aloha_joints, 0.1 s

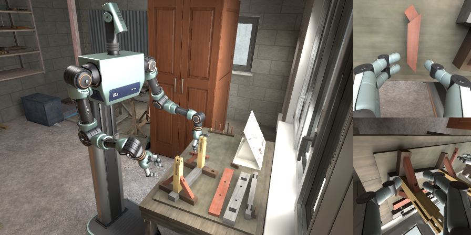R joints -8 -6 112 29 -95 -99, 399 -80 183, 12 57 -81, -26 81 53, 38, tips 0 -28 146, 12 28 147, -12 27 147. L joints -6 27 92 27 -86 99, 386 391 77, 0 0 -100, 15 -99 0, 44, tips 0 31 145, 12 -30 146, -12 -30 146. Torso joints 879. Base. Camera 1029 -849 915, -50 76 -40, 83 56 3
[-0.100, 0.469, 1.607, 0.469, -1.500, 1.734, 0.35, 0.000, 0.031, 0.145, 0.012, -0.030, 0.146, -0.012, -0.030, 0.146, -0.137, -0.100, 1.948, 0.514, -1.667, -1.728, 0.30, 0.000, -0.028, 0.146, 0.012, 0.028, 0.147, -0.012, 0.027, 0.147, 0.879, 0.000, 0.000, 0.000]

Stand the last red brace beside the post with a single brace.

[-0.088, 0.441, 1.545, 0.444, -1.457, 1.697, 0.35, 0.000, 0.031, 0.145, 0.012, -0.029, 0.146, -0.012, -0.030, 0.146, -0.137, -0.100, 1.948, 0.513, -1.667, -1.728, 0.31, 0.000, -0.028, 0.146, 0.012, 0.028, 0.147, -0.012, 0.027, 0.147, 0.879, 0.000, 0.000, 0.000]
